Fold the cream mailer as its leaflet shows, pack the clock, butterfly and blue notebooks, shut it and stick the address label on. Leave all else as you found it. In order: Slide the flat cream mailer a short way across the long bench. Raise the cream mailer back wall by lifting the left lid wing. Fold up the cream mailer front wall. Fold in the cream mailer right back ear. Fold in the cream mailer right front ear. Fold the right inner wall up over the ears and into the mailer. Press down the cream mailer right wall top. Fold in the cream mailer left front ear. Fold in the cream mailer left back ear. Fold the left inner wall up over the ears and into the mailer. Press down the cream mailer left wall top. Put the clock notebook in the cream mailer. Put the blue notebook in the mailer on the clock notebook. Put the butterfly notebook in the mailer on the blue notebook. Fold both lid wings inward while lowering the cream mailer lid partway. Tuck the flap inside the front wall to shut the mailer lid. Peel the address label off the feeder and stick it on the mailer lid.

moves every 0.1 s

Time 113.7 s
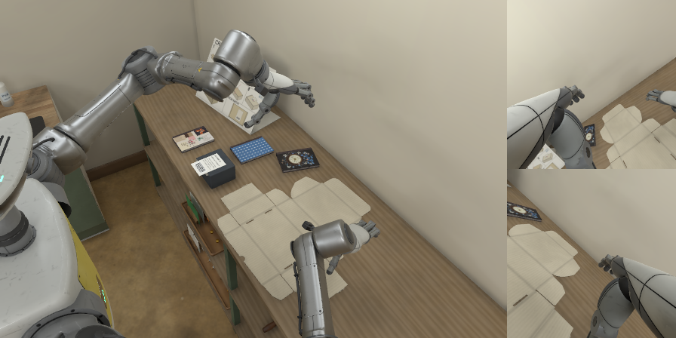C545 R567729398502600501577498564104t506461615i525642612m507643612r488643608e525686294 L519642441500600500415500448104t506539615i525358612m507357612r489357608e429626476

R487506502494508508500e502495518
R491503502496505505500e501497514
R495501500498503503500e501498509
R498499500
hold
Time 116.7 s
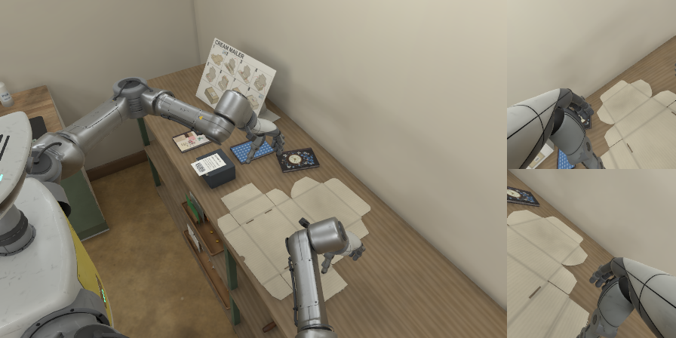C545 R563738398493600495582508556089t510495634i525600635m506601635r489599631e525688299 L511695465496600497416495446088t509507634i525402635m506403635r489401631e409657488

R499504500t501508500m500496500 L493537516500500501500i500504500m500504500r500504500e490516502
R499504499 L493537516500500501500t501496500i500504500r500504500
R500504499t500502500 L493537516t501495500
R500505499t500505500i500497500m500498500 L493537516499499500500t501497500
R499504499t500502500i500500501m500500501 L493536516t500497500
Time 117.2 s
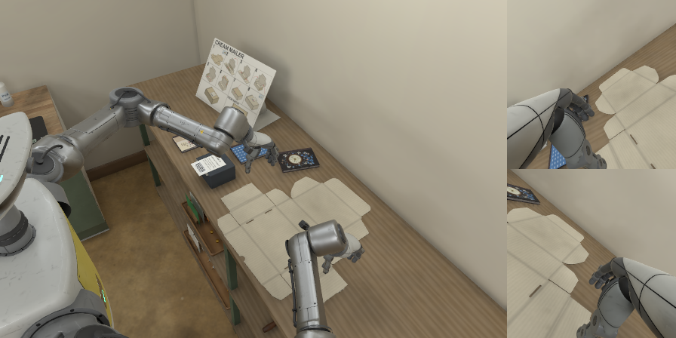C545 R563741398493600495582508556076t511504634i525596635m506596635r489598631e524690299 L508715474495600496416493445074t511497634i525406635m506406635r489406631e403666489

R499505499t500502500i500501500m500501500 L493537516500499500500t501497500
R499504499i500501500m500501500 L493537516500499501500
R499504499 L493538515t501497500e497517497
R499504499 L494537515t500499500i500502500e496515497
R499505499 L494537516500499500500t500493500i500505500m500502500
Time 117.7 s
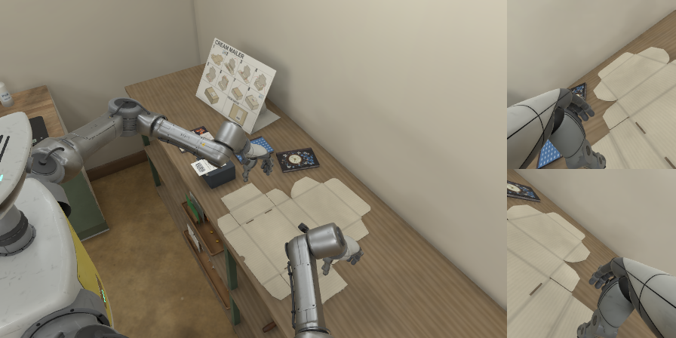C545 R563744398493600495582508556075t511505634i525597635m506597635r489598631e523691299 L505735483493600496417492445071t511493634i525407635m506406635r489406631e399675489

R499505499 L493536515t500499500i500499500m500499500
L495524510i500498500m500499500
L497509504m500499500
R499499499 Lt500501500
L499498498500500500500
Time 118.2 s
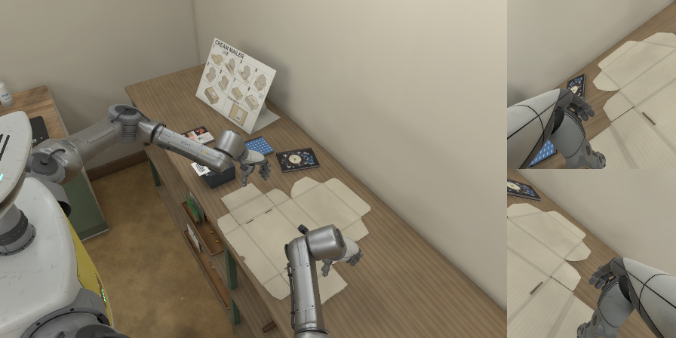C545 R563746398493600495582508556075t511505634i525597635m506597635r489598631e523692299 L503746487493600495418491444069t512492634i525407635m506406635r489406631e397680488

hold
hold
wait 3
L499498498
hold
hold
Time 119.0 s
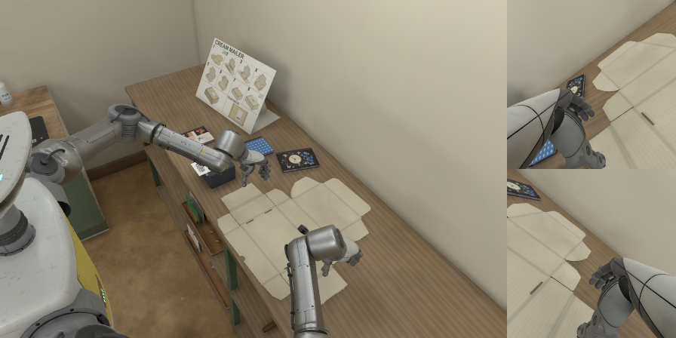C545 R563746398493600495582508556075t511505634i525597635m506597635r489598631e523692299 L503746487493600495418491444070t512492634i525407635m506406635r489406631e397679488

hold
R499518498 L499517499
R499535498 L499534498
R497536498 L499536496
R495522499 L499523494
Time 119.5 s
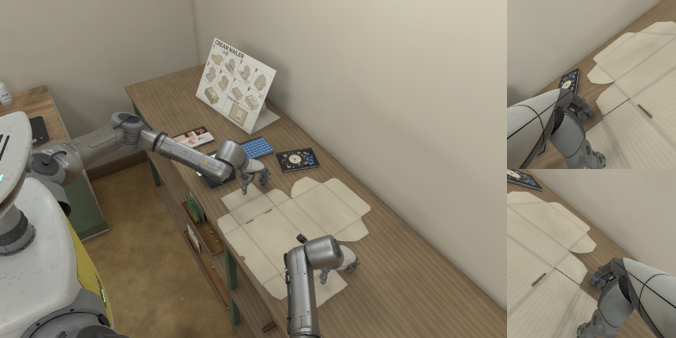C545 R562758398493600495582509556075t511505634i525596635m506597635r489598631e520697300 L503757486492600495418491444070t512492634i525407635m506406635r489406631e398686485

R489511499e497506502 L496511488e502507497
R483503497e499503498 L492502483
R477502486500501500500 L487502477500501500500
R475502475499502501500m501498500 L483502473
R475502468499502501500 L480502470499502501500
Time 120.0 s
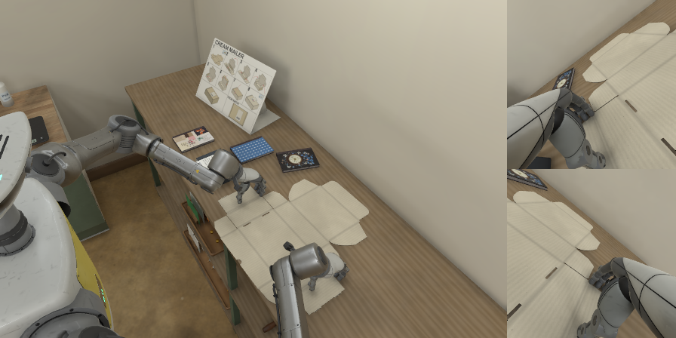C545 R553759392494600496583507555076t511505634i525597635m507598635r489598631e518700294 L498759476494600496417493445071t512492634i524406635m506405635r489406631e395688485

R474502465499502501500 L479501469499502501500
R474502465499502502500m500498501 L479501470499502501500m501502500
R475502467499502502500e494501470 L480502471499502501500i501501500e492503500
R477502470e495500473 L482501473499502501500
R479502473499502501500i500499500e494500477 L484501476499502502500
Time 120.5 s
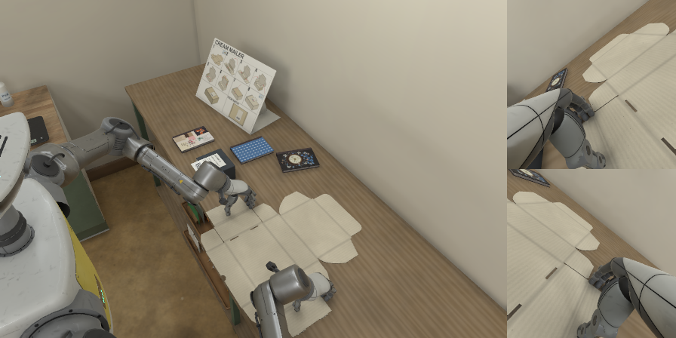C545 R541759376495600496585507552076t511505634i525597635m507598635r489598631e515702277 L488759462494600496415493448070t512492634i525407635m507406635r489406631e388691485

R481502475m499497500 L486501478499502502500
R484502478499501502500 L487501481m499501501
R489502486 L491501488
hold
hold
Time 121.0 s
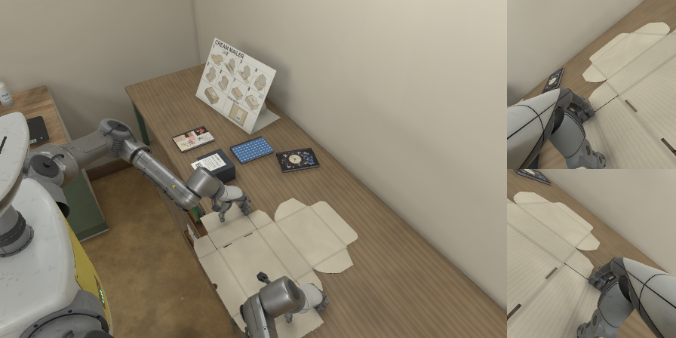C545 R535759369494600496586507551075t511505634i525597635m506596635r489598631e512703269 L484758456493600496414492449070t512492634i525406635m506406636r489406631e386692485

Rm500498501 Lm500501500
R498500500m500499501 L501500500
R494491505500500500500 L514488507498498502500
R487482512 L530475515498495503500i500499500
R471484518m500501500 L545474516497493504500
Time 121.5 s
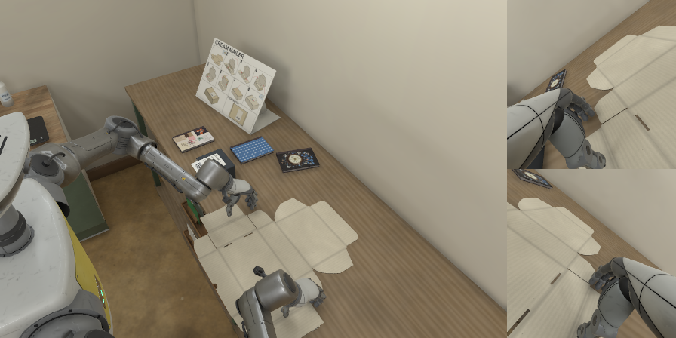C545 R532754373494600497586507551074t511505634i525596635m506595636r489598631e513703271 L492753460490599493417488445069t512492634i525407635m506407636r489406631e392689485

R454492520 L552484513497493505500m500499500e554489490
R445498519 L556491511496493504500e558490485
R444498519 L557493512497493504500e558492479
R443499519 L557494512497493504500e559494473
R446500519 L557495511497493504500e561492467
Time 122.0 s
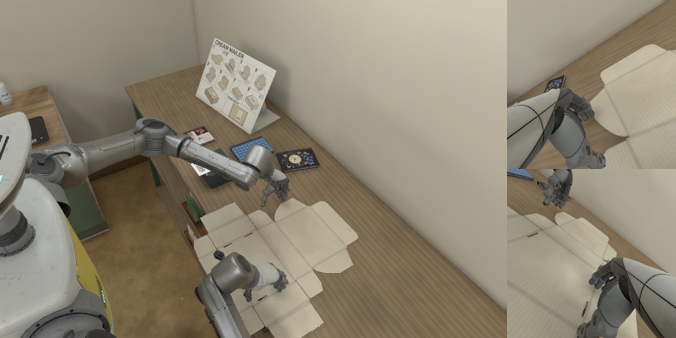C545 R504753384494600497586507551075t511505634i525596635m506596636r489598631e508713286 L522749466482597484426476437070t512492634i525406635m506406636r489406631e421684476

R454504516 L557496512498492503500e563490459
R466509512 L554498511498493503500
R481513506500500499500 L537508507499495502500
R492514502502500497500 L518518503
R497511500504500493500e497504495 L505518502
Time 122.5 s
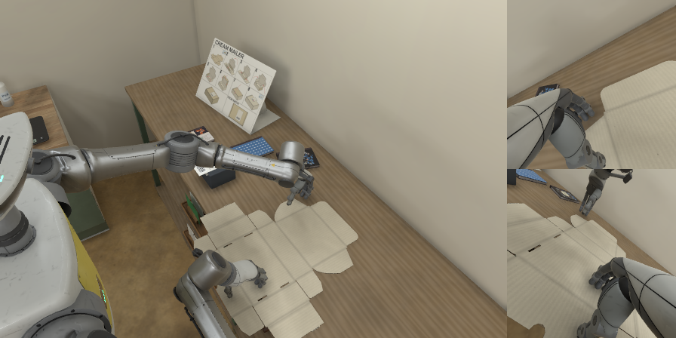C545 R493758388498600498586503551074t511505634i525596635m506596635r489598631e502721295 L542753470478595478434469432070t512492634i525406635m506406636r489406631e446681456

R496508499506500490500e497503493 L500512501
R496507498506499490500m501501500 L497506499
R497507499506499492500 L495502496
Rm501501500 L493498492
R500504500 L491496489
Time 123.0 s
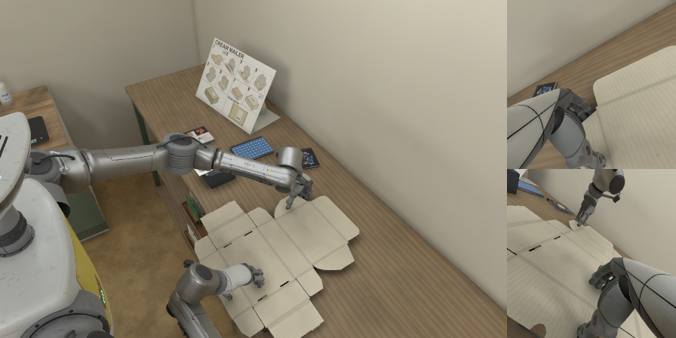C545 R492760388512599507585486551075t511505634i525596635m506596634r489598631e500723292 L540755467480596479433471432070t512492634i525406635m506406636r489406631e445683455

R504502502497500505500m501502501 L493496492
R508500505493500510500 L496496496
R514500508492500513500i500501500 L496488497500501499500
R517501510492500512500i501504500 L493476496501503498500
R512502506495500508500m501505501 L486462494502505498500i500503501e482485526
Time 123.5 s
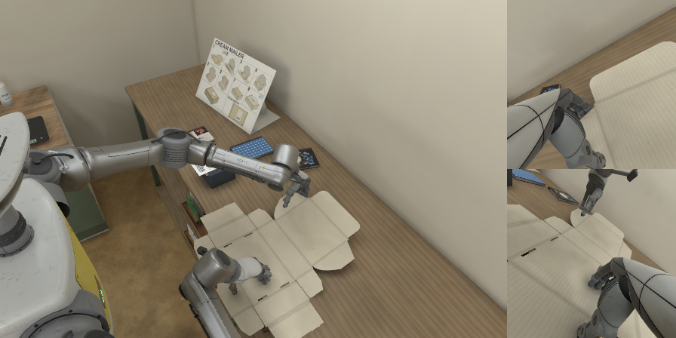C545 R497758392497600498586504551070t511505634i525589635m507594635r489598631e503720296 L537748465481596481431474433071t512492634i525403635m506406636r489405631e440683461

Ri501510500 L480453490503505498500i499504501e478480529
Ri501512500m501507502 L473450485503505497500
Ri500512500 L469452482503505497500i499506500
Ri500511500m500508502 L464458479502506498500i500506500
L461463477501506499500i500506500r500501500
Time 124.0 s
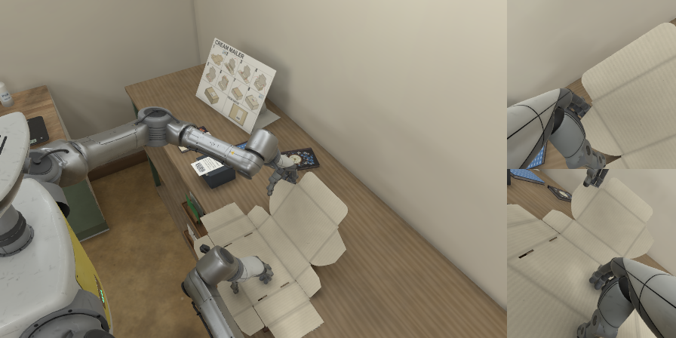C545 R497758392496600498586504551076t511505634i525602635m507593635r489598631e504719296 L522724457487599489423483438070t512492634i524406635m506406636r489405631e426674477

Rm500509502 L457468476500508500500e473485520
Ri500496500m500510502 L454473475500510501500r499502500
Ri500494500m500511502 L452479475499514501500r500501500
Rm500512502 L451485476499519502500i500503500r500499500
Ri500497500 L451492478499524502500r500499500
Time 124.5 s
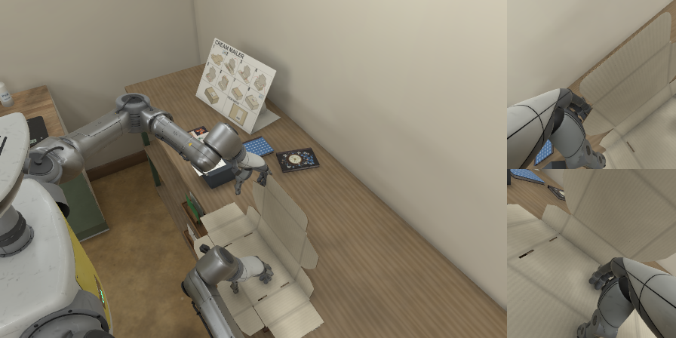C545 R497758392496600497586504551074t511505634i525598635m507594635r489598631e504719296 L497712445486599494410485459069t512492634i525408636m506406636r489406631e409669487

Rm500513501 L453498480499528502500i500502500
Rm500514501 L457504483499531502500
L462509486499532502500
Rm500514501 L467514488499531501500i501501500
Rm500514501 L472516490499530501500e473494505
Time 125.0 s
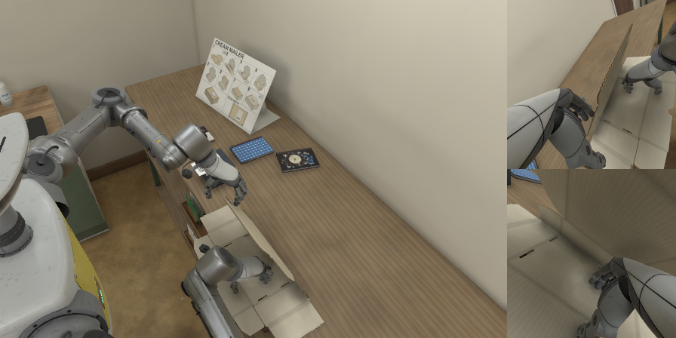C545 R497758392496600497586504551074t511505634i525597635m506595635r489598631e504719296 L476716438484599503402484512069t512492634i525408636m506406636r488406631e390666492

L484511494499522501500
Rm500514501 L499503500
Ri500499500 L519492509499492501500i500500499
Rm500514502 L536484516499478501500
L546485519500471500500
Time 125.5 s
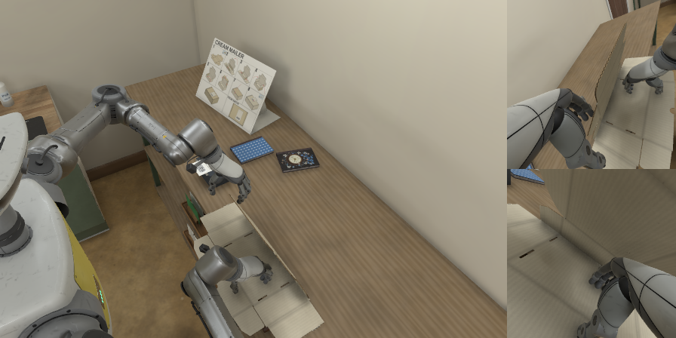C545 R497758392497600497586504551075t511505634i525597635m506597635r489598631e504719296 L483714442482598500402482506069t512492634i525408635m506406636r488406631e391664493

L549490519500469500500
L549498519501470500500i499499501
L549503520501472499500
Rm501514501 L544505523502476498500
L536501525502482497500e525501490
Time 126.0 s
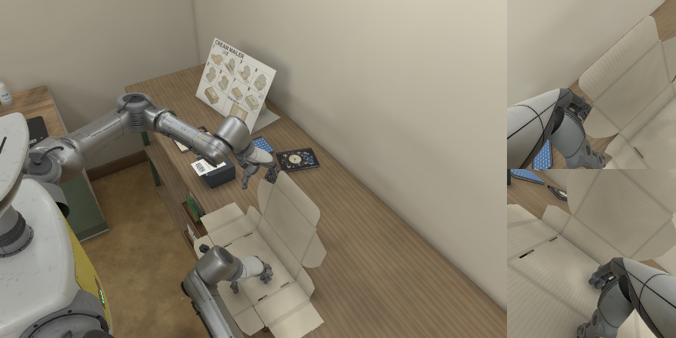C545 R497758392497600498586504551076t511505634i525596635m507598635r489598631e504719296 L507714453484598492410483459070t512492634i524406636m506406636r488406631e411668486

L520481523503487495500
Rm500512501 L504463520505491493500
L497469512504495494500
hold
Rm500510501
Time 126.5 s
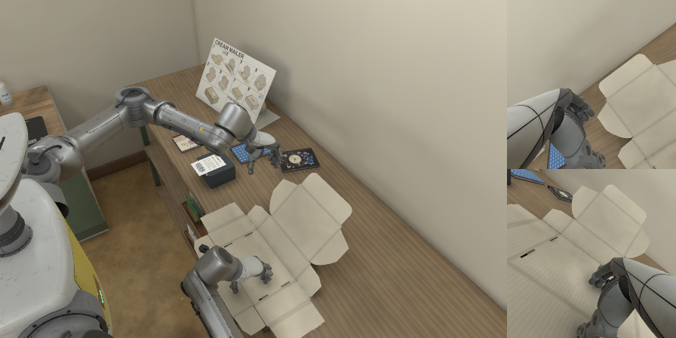C545 R497758392497600498586504551076t511505634i525596635m506599635r489598631e504719296 L510703460493600495414491449070t512492634i524406636m506406636r488406631e411663487

hold
hold
Rm500510501
Rm500509502
L500500500
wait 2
Rm500508501
hold
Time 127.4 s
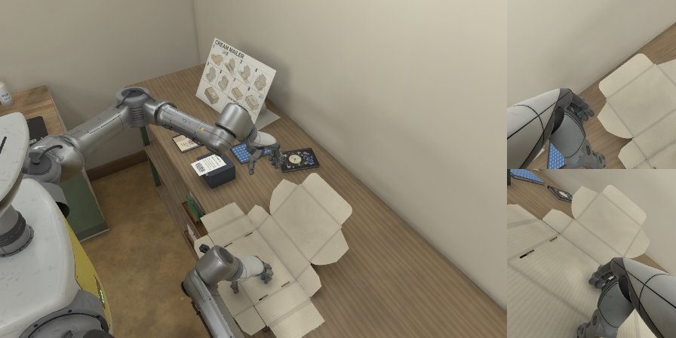C545 R497758392497600498586504551076t511505634i525596635m506598636r489598631e504719296 L510703460492600495414491449070t512492634i524406636m506406636r488406631e411663487

R504500501499496501500t501504500i500496500m500499500r500497500 L491507493501501497500t500498500i501503500m500504500r500504500
R510490505501488498500t501508500i500492500m500494500r500493500e516483495 L475520482504505492500t501495500i501506500m500507500r500507500
R514485509503480497500t502510500i500490500m500490499r500490500e522474490 L461530474506508488500t501491500i500509500m500510500r500510500
R512487509503475499500t501505500i500494500m500488499r500490500e523471486 L455532471506509487500t502490500i500510500m500505500r500505500
R510493508501471500500t501504500i500495500m500495500r500495500 L455532469506508487500t501496500i500505500m500505500r500505500
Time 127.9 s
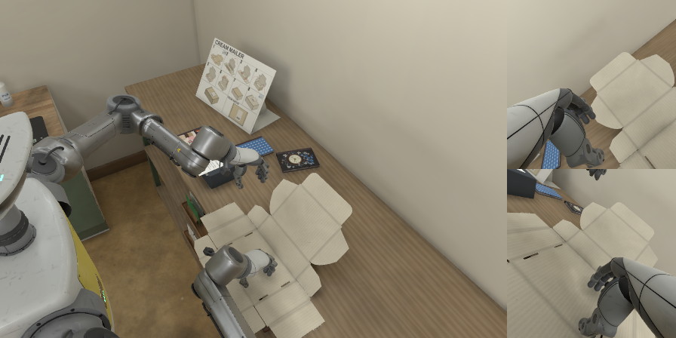C545 R502754395501600499571500571057t513515634i525587635m506588635r489587631e511711293 L498714452507600503410508457052t513484634i525416636m506415636r488415631e397673490

R510497508501469500500t501503500m500496500r500497500 L457533468506508487500t501497500i500504500m500504500r500504500
R511498508501469501500t500507500i500496500m500499500 L462533467506505488500t500501500i500501500m500501500
R511499508501469501500t500500501i500499500m500499500 L467532464506501489500t500492499i499506499m500502499e478547483
R511498508501468501500t500502500i500498500m500499500 L473530460506496489500t500499500i500501500m500501500e492553475
R510499508501468501500t500499500i500501500 L479528456506492490500t500497500i500501500m500502500e504560466
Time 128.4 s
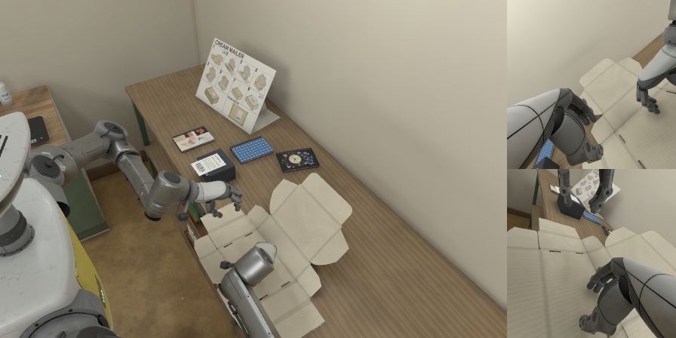C545 R507754400501600499522501598050t513518634i525583635m506585635r489585631e521695290 L480730435529595513413532464042t514478634i524422635m506419635r488419631e382697483

R510498509501469501500m500499500 L482528454506490490500t500501500i500498500e510561458
R510498509501469501500 L483527454506489490500e511558454
R510498509500469501500 L482527454506489490500e510553450
R510498509500470500500 L482527454506489490500m500499500e502553443
R509499508501474500500 L482527454506489490500e487555431
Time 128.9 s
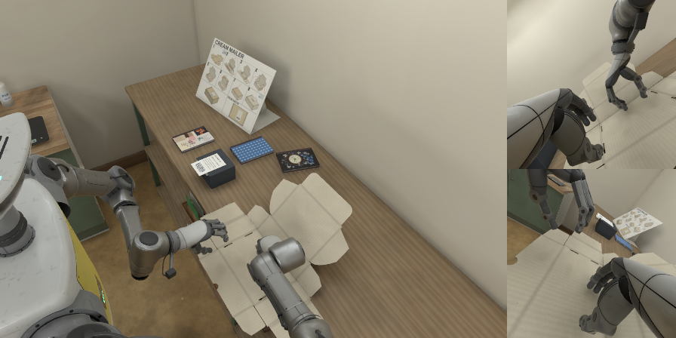C545 R512755405501600499466501594050t513518634i525584635m506584635r489585631e530671302 L471743413542586530428552453043t514479634i524420635m506420635r488419631e385727458

R506502506501481500500 L482527454506488490500e473552422
R502505503500488500500 L485522462505491493500e474536436
R500509501 L492511480e486516468
R500512500 L498504495501499499500e496504492
R500513501 L500501501
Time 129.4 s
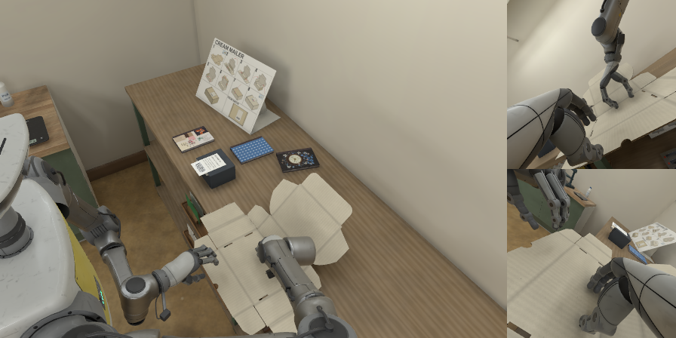C545 R514759406501600500449500586050t513518634i525583635m506584635r489585631e530667309 L466751399546579541441562449044t514479634i524420635m506419635r488419631e376742434

R500510500
R500511499500500500500
hold
hold
Ri499502501m500501501
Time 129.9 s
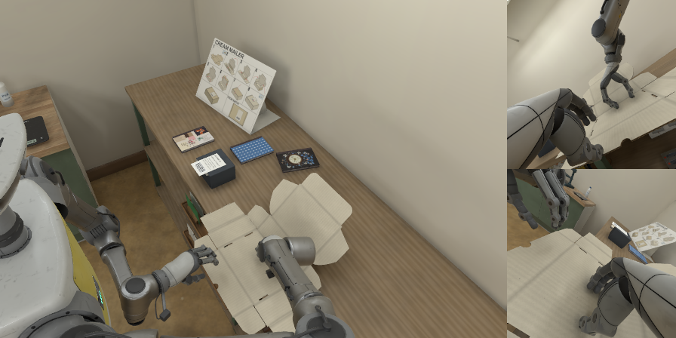C545 R514759407500600500449500586050t513517634i525582635m506583635r489585631e530668310 L466751399547579541441562449044t514479634i524420635m506419635r488419631e376742434

Rt500502501
Ri499503501
Rt500503501 L500499501
R500511499i499504501
L501500502
hold
Rt501503500 L500500501
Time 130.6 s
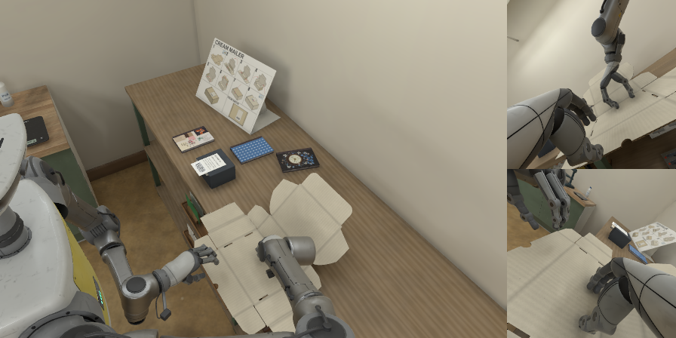C545 R514759407500600500449501586049t513517635i525582635m506583635r489585631e530668310 L466751400547579541441562449044t514479634i524420635m506419635r488419631e376742435

Ri499505501m501501501 L500502500
L501515498501498499500e490506486
Rm501502501 L504527496502496498500e488509478
Rt501503499 L511522501
Ri499506500 L518508508500498499500
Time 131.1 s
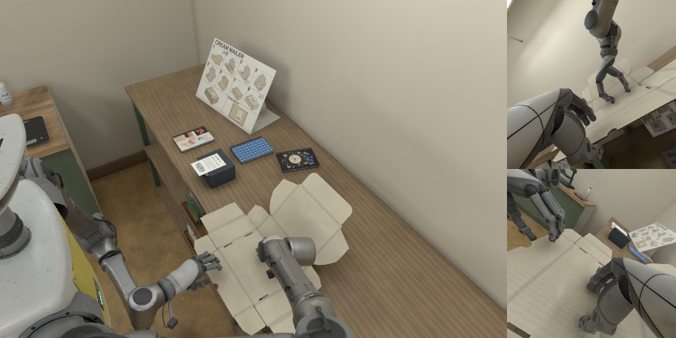C545 R514759407500600500448500586049t513518634i525583636m507584636r489585631e530668309 L469759399546577544444564448044t514479634i524420635m506419635r488419631e373744429

L518488512496496503500
L515472511492493507500e513505482
L518464514489495510500e517506477
L526465518488498511500t501493500e527502484
L534473523488500511500t502490500e539496497
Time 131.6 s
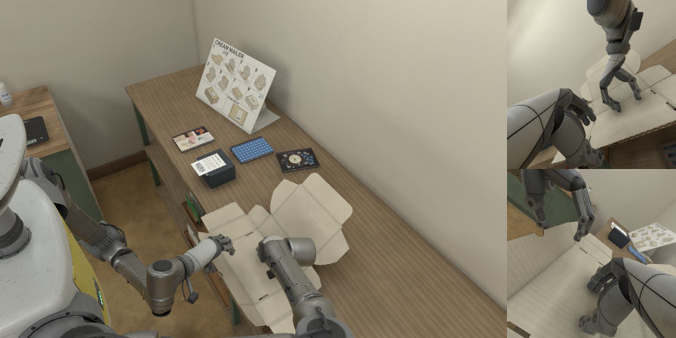C545 R514759407500600501449499586050t513518633i524584635m507584635r489585631e530668309 L479746406531589533439545435051t512487634i524420635m506419635r488419631e382746422

Rt501504501m500501501 L539485526488500510500t501494500m500501500r500501500e544490508
L537497525489500509500t501487499i500504500m500503500r500504500e537489510
L529505522491501508500t501484498i500507499m500504499r500505500e525491508
L509502511495503505500t501487498i500503499m500501499r500502500e507496506
L489495500498505502500t500495499i500497500m500497500r500497500e492500506
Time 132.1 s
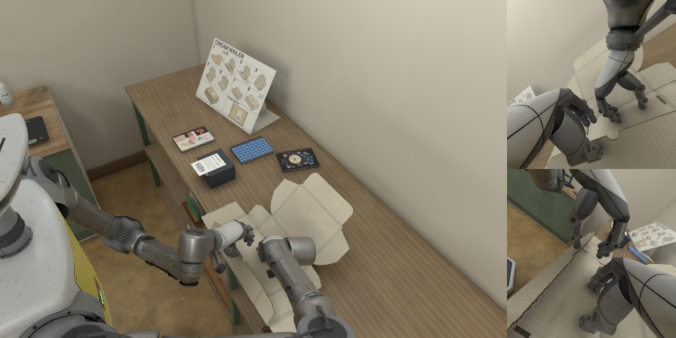C545 R514759407501600500449500586050t513518634i524584635m506584635r489585631e530668310 L491745414517597518432525431039t514478633i524425634m506422635r488423631e396742425

L479494496499508500500t499506500i500489501m500492501r500490500e482502509
Rt500503500i501504501 L479498498498510501500t499503501i500495501m500497501r500496500e478501513
L484502500495512504500t499504500i500495500m500496500r500495500
L489505502493514507500t500501500m500499500r500499500
L492507502491515508500t499504500i500495500m500495500r500495500
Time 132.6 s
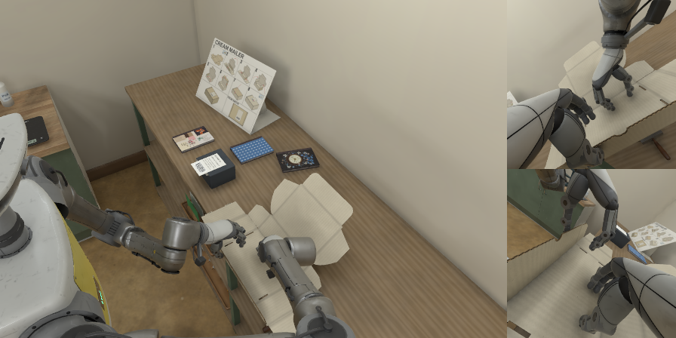C545 R514759407500600500449500586050t513518634i524584636m507584636r489585631e530668309 L483746413513599507418515445054t513486634i525415635m506415635r488415631e388742431

L493507502490515509500t500501500i500498500m500498500r500498500
Rt500502500i501504500 L494507502490514509500t499504500i500496500m500496500r500496500
Rm499500500 L495507503491512508500t500502500i500498500m500498500r500498500
L497507502493509507500t499505500i500495500m500495500r500495500
Ri501503501 L498507501495506507500t500502500i500498500m500498500r500498500
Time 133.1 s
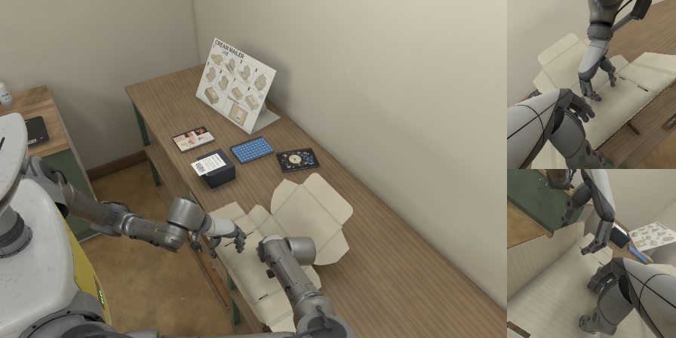C545 R514759407501600500449500586050t513518634i524584635m506584635r489585631e530668309 L480750413498600491407495463066t512491634i525409635m506409635r488409631e385739438

Rm500500501 L499507500496504506500t499504500i500496500m500496500r500496500
L500507500497502506500t500501500m500498500e506497505
Ri502504500 L500507500498501506500t500503500i500495500m500495500r500495500
Ri502504500 L500508500498501506500t500500499i500498500m500498500r500498500
Rm501500500 L501509500497501507500t499503500i500495500m500495500r500495500
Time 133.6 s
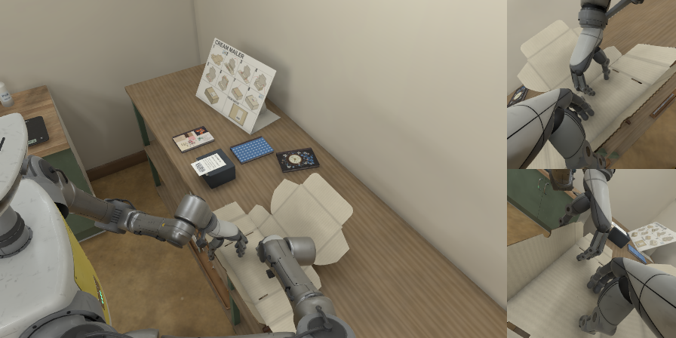C545 R514759407501600500449500586050t513518634i525585635m506584635r489585631e530668309 L479754412487598486407483467074t511494633i525405635m506405635r488404632e388738440

R499510498500500500500t500501499i501505500m501502500r500502500 L502509500496500508500t500501500i500498500m500498500r500498500
R499503495501503501500m501503500 L502507501496500508500t499504500i500496500m500495500r500495500
R500494491502507502500t500500499 L502506501497500508500t499506500i500494500m500493500r500494500
R503482485504513504500t500499501i500503501 L501505500498500506500t499509500i500491500m500489500r500492500
R506473480505519506500t500498501i499498500 Lt499507500m500486501
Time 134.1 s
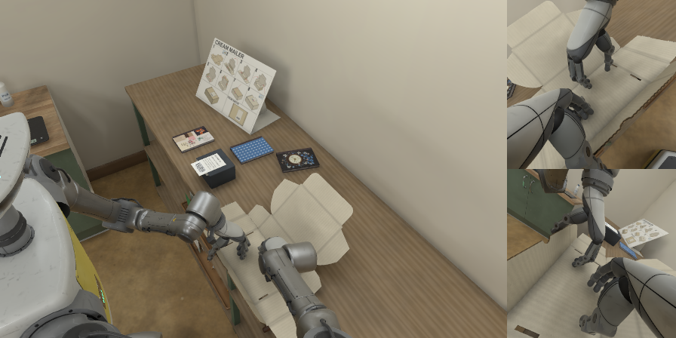C545 R515754403497600504462495592054t513518634i526590636m507586635r489586631e531667302 L480755413476595482410471468089t509506633i524400636m507402635r488399632e394737440

R510480475505524508500t500498501i499496500m499499500 Li500491499m500485500r501491499
R515492473505527510500 Lt500498500i501491499m500485500r501492499
R517499471505529511500 Li501491499m500484500r501493499
R518500471505530511500 Lm500484500r500494499
R518500471505530510500 Lt500499500i501493498m500483500
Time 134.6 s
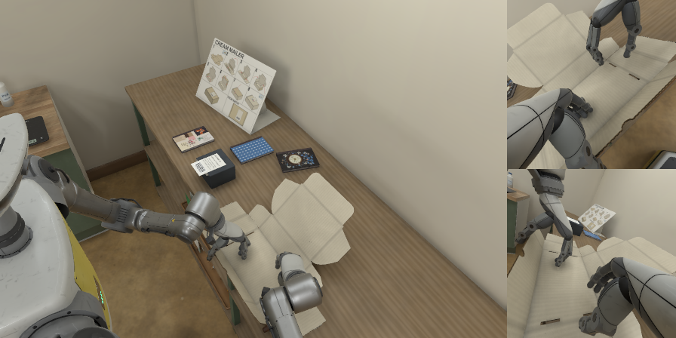C545 R522750389485597517513485598053t513516634i525586636m506586635r489586631e525679274 L480755412476596482410472468093t510505633i525393636m506399635r489391631e393737440

R518500471504529510500 L499507501m500482499
R517500471504529510500 Lm500481499
R517500473504528510500t500502500i500498500m500498500r500498500 Li500500499m500480499r500499500
R518501477503527510500t500504500i499498500m500499500 Li500504501m500479499r499500500
R518501482501524510500t501510499i499495500m500497500 Lm500478499
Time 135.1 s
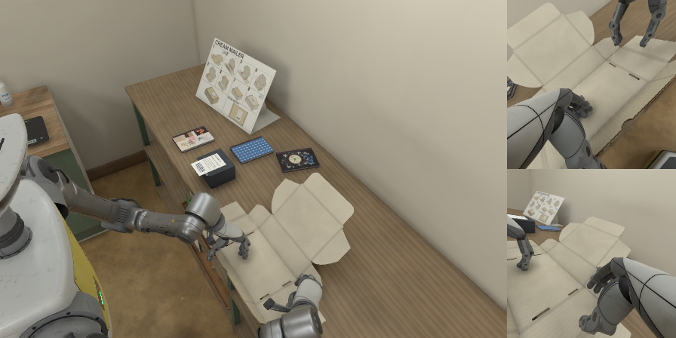C545 R531750375480593532560486579049t513519634i525584636m506584635r489585631e510694255 L480755412476596482410472468094t510505633i525391635m506398635r489390631e393737440

R519501486500522509500t500500499i500499500m500499500 Li500503501m501477499r499501501
R519501488499520509500t500497500 Lm501476498
R519501489499520509500 Lm501475498r500502501
R518501490499519509500 Lm501474498
R511501494499512506500 Lr500503500
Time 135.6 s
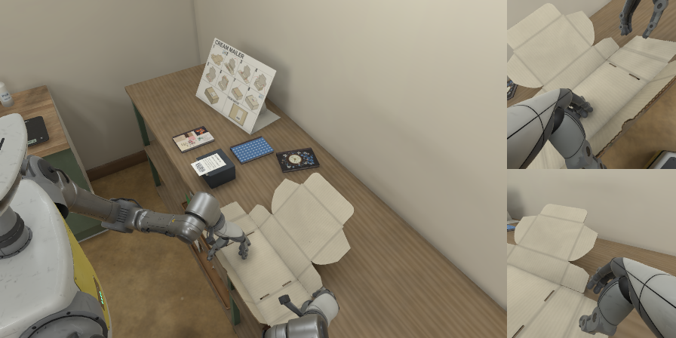C545 R540750369477589539585499553049t513518634i525583636m506583635r489585631e505700251 L480755412477596483410472468093t510505633i525393635m507398635r489392632e394737440

R504500498 Lm500474497
Lm500474497r500501500
Lm500473496
hold
Lm500472496
R500501502
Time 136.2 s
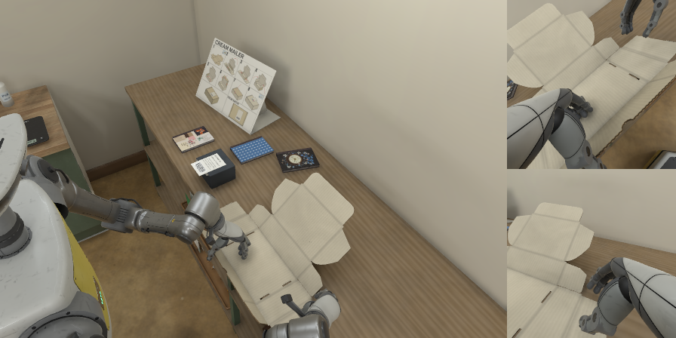C545 R541750369477589539585500552049t513518634i525583636m506583635r489585631e505701251 L480755412477596483410472468094t510505633i525393635m506397635r489393632e393737440

R500501503
Lm500472496
R500500501
Lm500471495
hold
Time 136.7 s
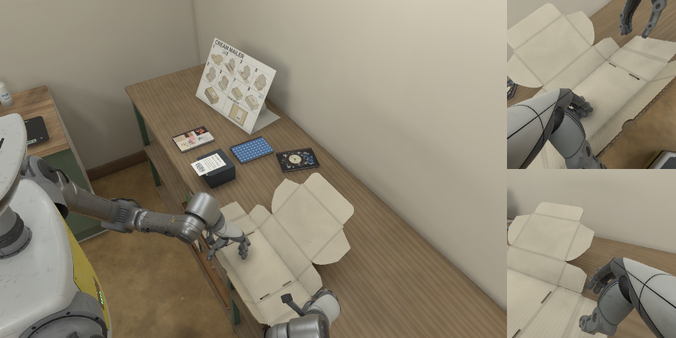C545 R541751369477589539585500552049t513518634i525583636m506583635r489585631e505701252 L480755412477596483410472468095t510505633i525393635m506395635r489393632e393737440

R510502508499500499500e507498509 Lm500472495
R528505520498501499500e516498526 Lm500475496
R530507532497501498500
R513507541497501498500 Lm500477497
R488504531500500500500 Lm500479497
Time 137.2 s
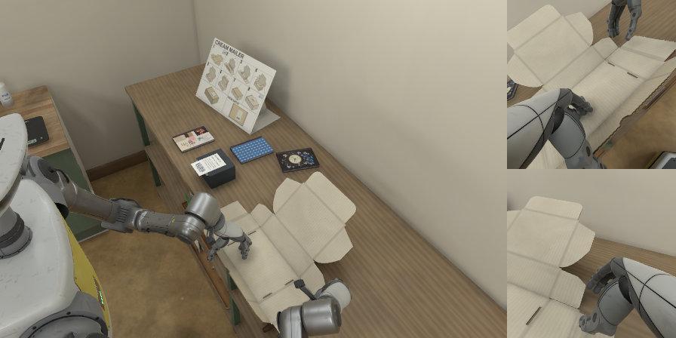C545 R551754380479591536586500551050t513518634i525584636m506583635r489585631e511702265 L480755412477596483409472468097t510505633i525393635m506391634r489393632e393737440

R468498508507500504500 Lm500480498
R453496491511500506500
R442495491511499507500i501486500m501499500 Lm502480499
R442497505507498507500i500479500e480517488 Lm503481499
R456493521i500487499 Lm504483499
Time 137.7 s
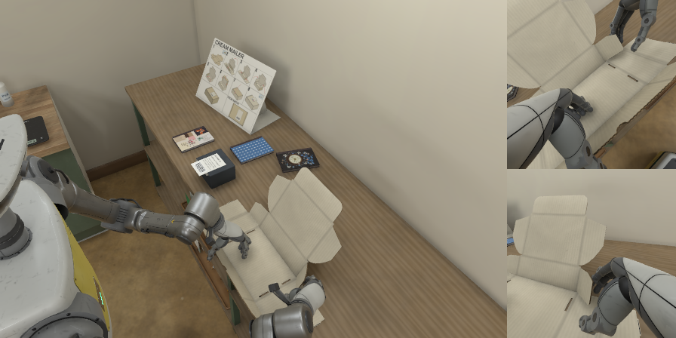C545 R530750381473583549587499550050t513517634i525584636m506584635r489585631e500712258 L480755413477596483410473467098t510505633i525393635m504389634r489393632e393737440

R473494521501498501500i500492499 Lm504485499
R491497507501499499500i500496499 Lm504486499
R508498485502500495500i500499500 Lm504486499
R521497465504501490500i500502500
R520495456506501485500i500504501
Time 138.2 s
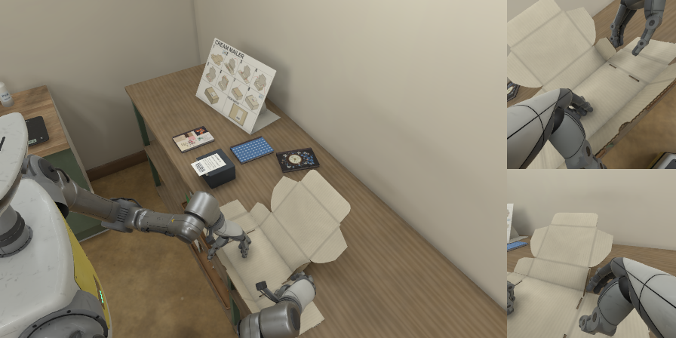C545 R527748380478583552586491550046t513518634i525577635m506584635r489585631e496714255 L480755413478596483410473467097t510505633i525393635m506391635r489393632e393737440

R509494457508500481500i500506501 Lm504486499
R491494463510498478500
R473493469513496475500i500503500 Lm504487500
R462493471515496473500
R459494472515496473500 Lm504488500
